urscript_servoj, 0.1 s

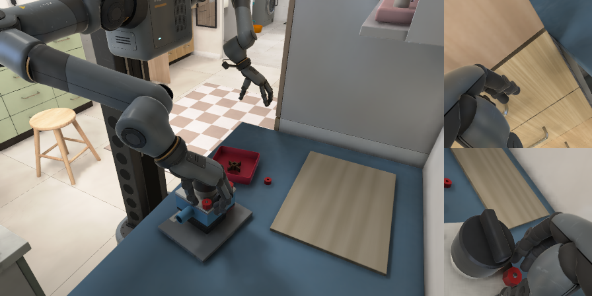R joints -14 88 -3 109 95 -38 -18, 491 -449 128, 0 0 -100, 89 46 0, 31, tips 17 23 124, 26 71 125, 6 70 125, -15 71 121. L joints 14 92 -52 141 -162 53 -97, 344 236 46, 1 0 -100, -100 0 -1, 96, tips 17 13 122, 29 -106 123, 6 -107 125, -18 -107 121. Torso joints 770. Camera 727 -861 580, -36 75 -56, 90 44 1
servoj([-0.2493, 1.5431, -0.0596, 1.9022, 1.6551, -0.6687, -0.3212]) # right
rq_move(174) # right
set_thumb([0.017, 0.023, 0.124]) # right
set_index([0.026, 0.071, 0.125]) # right
set_middle([0.006, 0.070, 0.125]) # right
set_ring([-0.015, 0.071, 0.121]) # right
servoj([0.2376, 1.5999, -0.9020, 2.4553, -2.8297, 0.9177, -1.6934]) # left
rq_move(0) # left
set_thumb([0.017, 0.013, 0.122]) # left
set_index([0.029, -0.106, 0.123]) # left
set_middle([0.006, -0.107, 0.125]) # left
set_ring([-0.018, -0.107, 0.121]) # left
set_torso([0.770])

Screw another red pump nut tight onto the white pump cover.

servoj([-0.2339, 1.5301, -0.0568, 1.8881, 1.6861, -0.6970, -0.3827]) # right
rq_move(195) # right
set_thumb([0.017, 0.028, 0.124]) # right
set_index([0.025, 0.066, 0.125]) # right
set_middle([0.006, 0.065, 0.125]) # right
set_ring([-0.015, 0.066, 0.121]) # right
servoj([0.2375, 1.6003, -0.9021, 2.4546, -2.8297, 0.9163, -1.6932]) # left
